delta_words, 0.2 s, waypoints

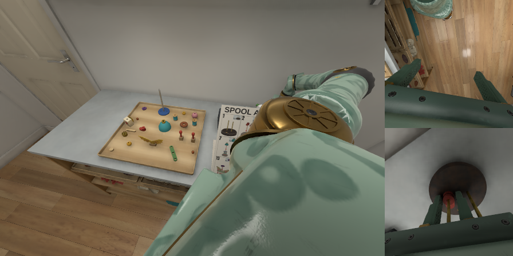R 477 508 549, 0 100 0, 89 0 -45, 29. L -382 221 -133, 0 100 0, -57 0 -82, 110. Base. Head -55 48. Camera 547, 0 74 67, 100 0 0

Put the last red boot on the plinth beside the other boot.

R right 0 open 7 B500500500
